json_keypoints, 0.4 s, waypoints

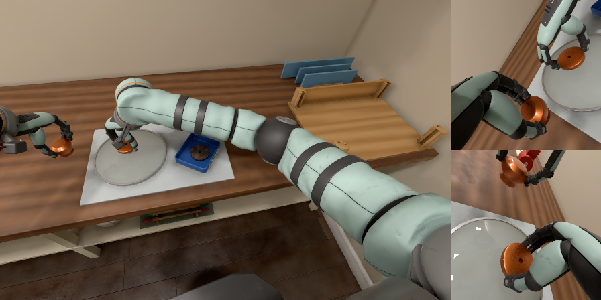R 573 92 66, 0 0 -100, 74 67 0, 49, tips 13 9 104, 18 70 105, 3 70 105. L 562 222 119, 0 0 -100, -89 46 0, 38, tips 13 -13 105, 18 -63 105, 4 -63 105. Base. Camera 146 -25 523, 56 -23 -79, -32 -94 5
{"right": {"points": [572.6, 92.5, 185.6, 547.2, 69.1, 65.6, 597.9, 115.5, 65.6], "thumb": [13.1, 8.9, 104.4], "index": [17.8, 70.2, 105.4], "middle": [3.0, 70.2, 105.2]}, "left": {"points": [562.3, 222.1, 238.7, 536.7, 235.2, 118.7, 587.9, 208.3, 118.8], "thumb": [12.9, -12.5, 104.8], "index": [17.8, -63.2, 105.3], "middle": [3.9, -62.7, 105.2]}, "base": [0.0, 0.0, 0.000]}

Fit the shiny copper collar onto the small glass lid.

{"right": {"points": [572.0, 92.3, 175.6, 552.2, 74.0, 55.7, 592.0, 110.4, 55.6], "thumb": [13.1, 27.9, 101.4], "index": [17.2, 58.2, 104.3], "middle": [3.4, 63.6, 104.2]}, "left": {"points": [562.3, 222.2, 238.8, 543.2, 231.8, 118.8, 581.4, 211.8, 118.9], "thumb": [14.7, -33.6, 100.8], "index": [16.4, -49.4, 102.3], "middle": [4.5, -55.9, 103.4]}, "base": [-0.1, 0.0, 0.000]}
